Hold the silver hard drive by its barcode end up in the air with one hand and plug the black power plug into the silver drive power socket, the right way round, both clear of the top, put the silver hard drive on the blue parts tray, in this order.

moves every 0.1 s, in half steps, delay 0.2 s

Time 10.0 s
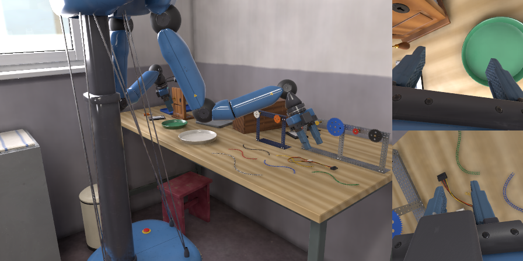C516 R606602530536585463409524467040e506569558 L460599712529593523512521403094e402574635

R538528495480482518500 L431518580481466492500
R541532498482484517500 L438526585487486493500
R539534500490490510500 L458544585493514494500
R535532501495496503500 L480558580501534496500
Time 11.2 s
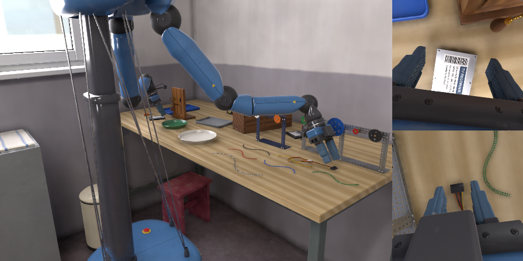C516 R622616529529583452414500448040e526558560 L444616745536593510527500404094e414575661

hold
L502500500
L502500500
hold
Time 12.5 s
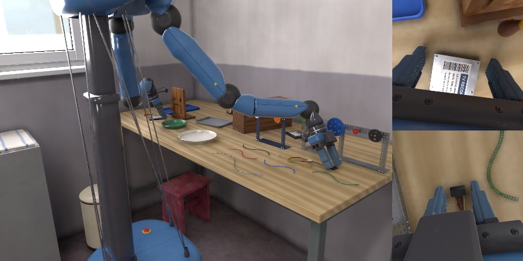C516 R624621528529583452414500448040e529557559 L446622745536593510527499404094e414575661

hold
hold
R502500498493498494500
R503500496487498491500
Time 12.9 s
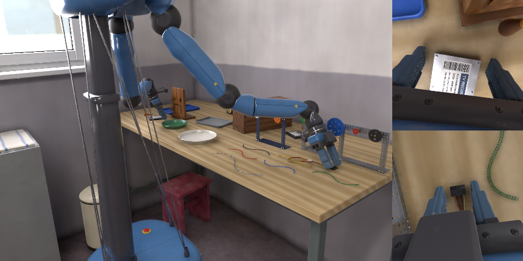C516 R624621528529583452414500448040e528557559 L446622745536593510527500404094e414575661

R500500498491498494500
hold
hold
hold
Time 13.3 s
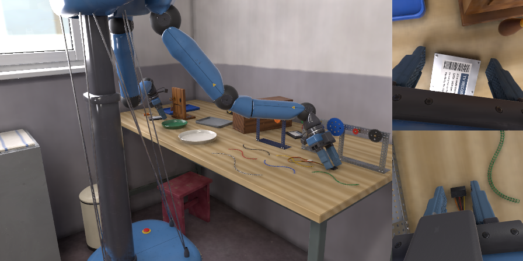C516 R624621527533579448415500447040e527558560 L446622746536593510527499404094e414575661

R500500500500500500472 L500500500500500500464
hold
hold
hold
hold
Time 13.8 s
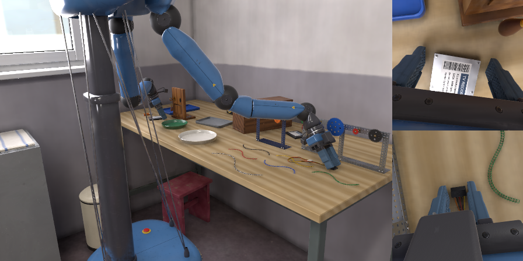C516 R624621527533579448415500447024e527558560 L446622745536593510527499404094e414575661

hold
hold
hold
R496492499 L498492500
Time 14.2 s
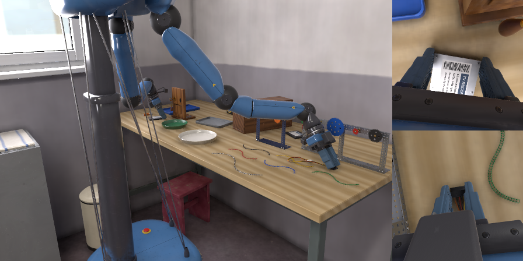C516 R624621528533579447415500447023e527558560 L446622746536593510527499404070e414575661

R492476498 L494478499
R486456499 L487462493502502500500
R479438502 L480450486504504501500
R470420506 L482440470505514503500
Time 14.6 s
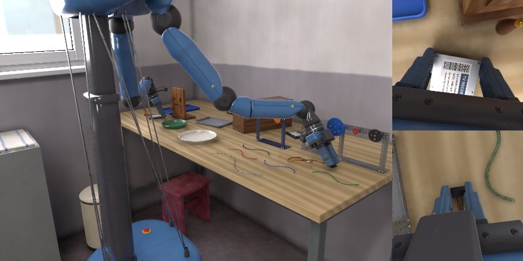C516 R623618527533579448415500447023e525559560 L445618745536593510527500404069e414575661

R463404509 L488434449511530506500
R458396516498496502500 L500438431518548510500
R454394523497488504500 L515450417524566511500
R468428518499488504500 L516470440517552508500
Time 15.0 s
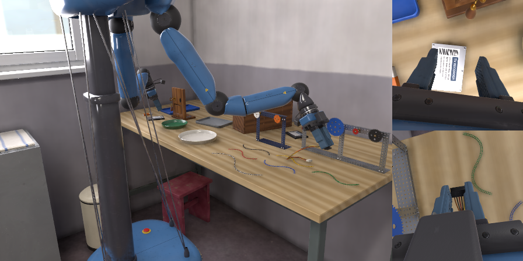C516 R616599529534579448416500446023e518564561 L442605737535593511511508401058e413576656

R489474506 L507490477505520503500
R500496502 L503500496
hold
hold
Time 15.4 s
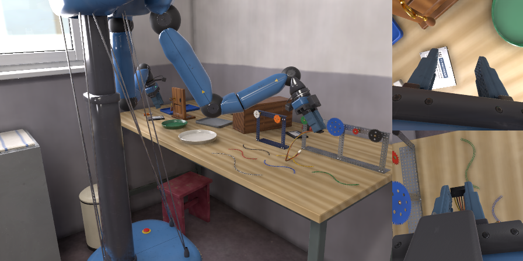C516 R610586532536579450419499441023e514566562 L444599726533594512482518403058e412576647

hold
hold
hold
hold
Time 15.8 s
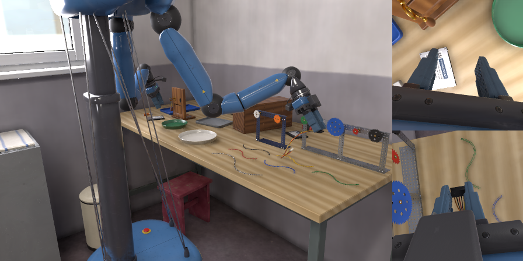C516 R610586533535579450419499441023e514566562 L444600727533594511482518403058e412576647

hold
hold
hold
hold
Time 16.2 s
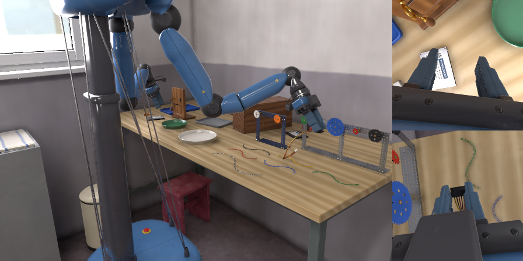C516 R610586532535579450419499441023e514566562 L444600727533594511482518403058e412576647

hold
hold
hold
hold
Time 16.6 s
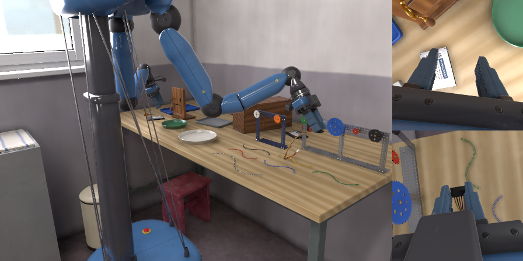C516 R610586532535579450419499441023e514566562 L444600727533594511482518403058e412576647

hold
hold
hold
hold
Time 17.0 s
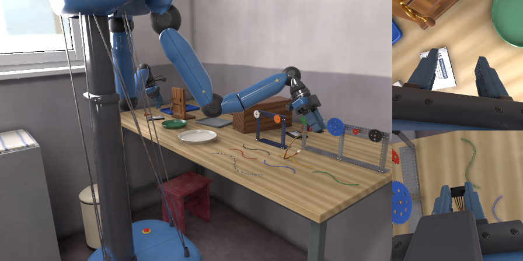C516 R610586532535579450419499441023e514566562 L444600727533594511482518403058e412576647

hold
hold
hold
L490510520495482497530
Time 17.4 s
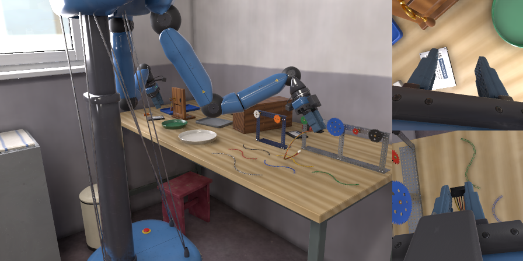C516 R610586532535579450419499441023e514566562 L444600727533594511482518403058e412576647

L481522543487466493500
L483536556485462493500
L490548557485464493500
L504554550485468493500
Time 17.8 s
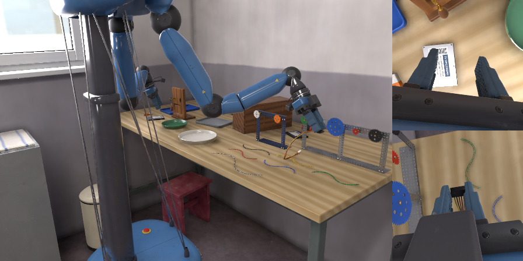C516 R610587532535579450419499441023e514566562 L442603733535593511499512401058e413576651

L514556540487476495500
L515550526493486496500
L512540513498494500500
L507530504500498500500
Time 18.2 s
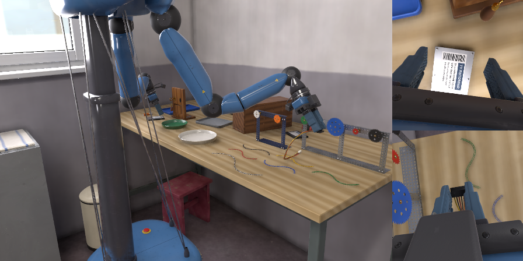C516 R610586533535579450419499441023e514566562 L443615743537593508520500402088e414575659

L504520501
L502510498
hold
hold
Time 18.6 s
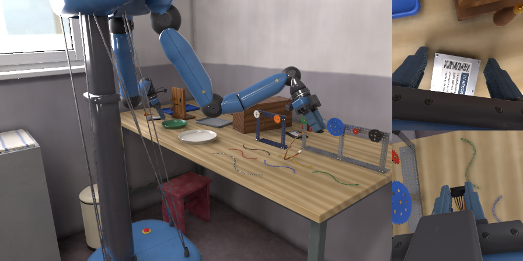C516 R610586532535579450419499441023e514566562 L444621744537593508522500402088e414575660

hold
hold
L498500500
L496500499
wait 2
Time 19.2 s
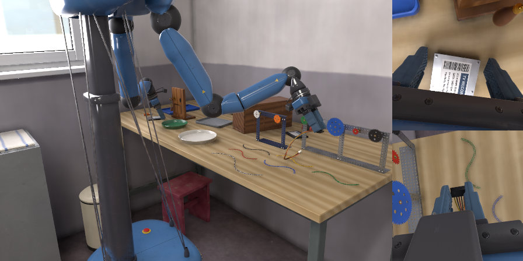C516 R610586532535579450419499441023e514566562 L444622744537593508522500402088e414575660

L500498500
hold
L500498500500500500467
hold
L500500500
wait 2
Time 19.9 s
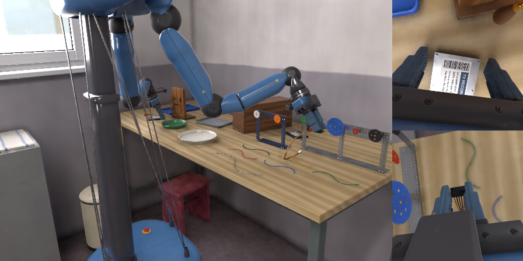C516 R610586532535579450419499441023e514566562 L444621744537593508522500402088e414575660

hold
hold
hold
R498496502
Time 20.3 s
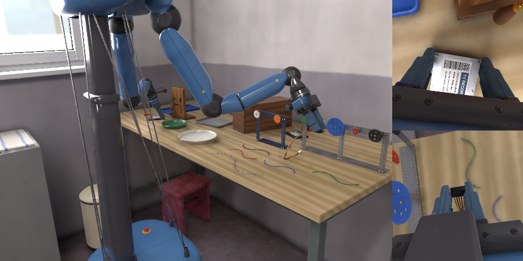C516 R610586532535579450419499441023e514566562 L444621744537593508522500402069e414575660

R488482510500494502500
R473466521497484504500 L498498500
R459454541497474504500 L496486499
R445450558495468505500 L493472496
R439458569493464507500 L487458491502502500500
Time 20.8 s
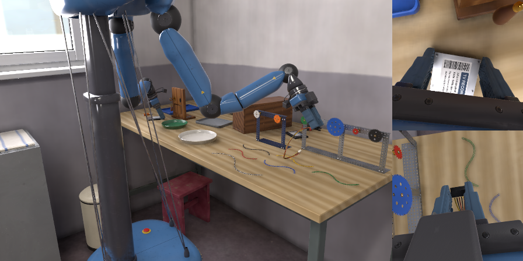C516 R607583535537579451423497436023e512567562 L444621744537593508522500402069e414575660

R439468577494460507500 L485446483504508503500
R442478584494456507500 L492436462509522504500
R441484588493454507500 L498430440517540508500
R441490588493452505500 L514440421522560511500
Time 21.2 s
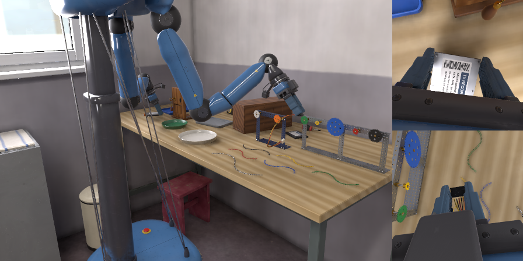C516 R595573550547579460444491418023e501571565 L442613742536593509520502402069e413575659

R443494590493450505500 L530454412526576511500
R444498593491448504500 L542466417526584511500
R446500595491448502500 L546478426526586511500
R446502597491446502500 L548488434527586510500
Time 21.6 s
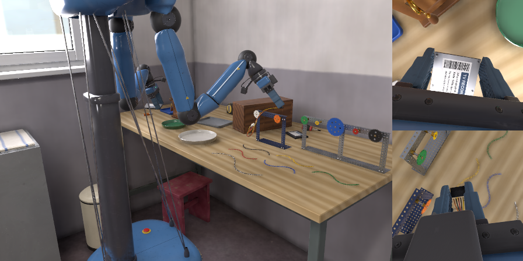C516 R582570570556578474477484404023e489574567 L444599726533594510476519405069e412576647

R444502597489444502500 L549492439527588508500
R444504597490444500500 L552494445527588508500
R444504597492442500500 L553494450529586508500
R443504599490442500500 L554496454529586506500
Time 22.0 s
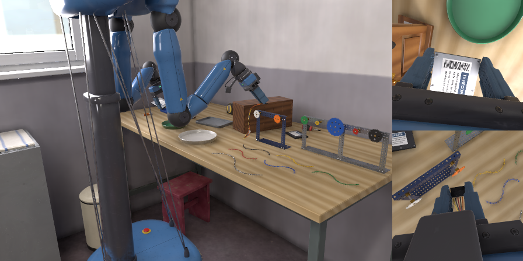C516 R570570591562578492518476404023e480575565 L455596711532594508422531445069e408575639

R445504599490442498500 L555496460529586506500
R443506599490442498500 L559496463529588506500
R443506599490442498500 L560494467529586506500
R443506601491442496500 L563494472531586506500
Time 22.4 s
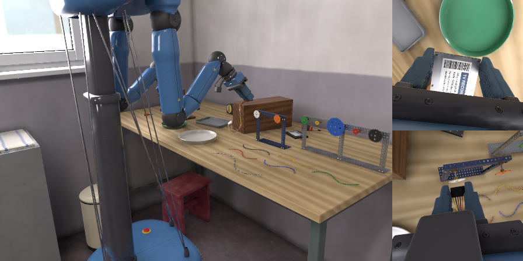C516 R557571613562578513556469423023e475576563 L466595700532594509405530511069e403574639

R443504601491442494500 L564494476534586505500
R443504599491444494500 L565492483534584505500
R443504599491444494500 L568488489536582505500
R443504599491446492500 L570486498537582508500
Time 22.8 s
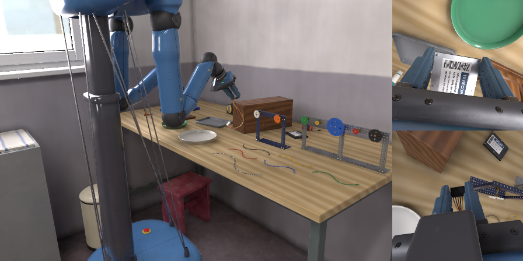C516 R545572634554577532581461456023e475576565 L480594694533594511434515573069e404575644

R443504599491448492500 L568484506539580508500
R446504597493450493500 L568478516541580508500
R450504594495456493500 L567474524543578511500
R458504583495468495500 L563472531546578514500
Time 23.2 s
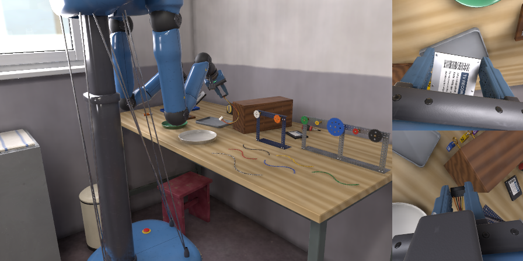C516 R532573656543578546589454495023e478575572 L495591693536592516491487599069e413576651

R471504572497480495500 L558470538548576516500
R483504556500488498500 L554466544547574518500
R490504541 L550464547547572518500
R494502529 L542464545545566519500
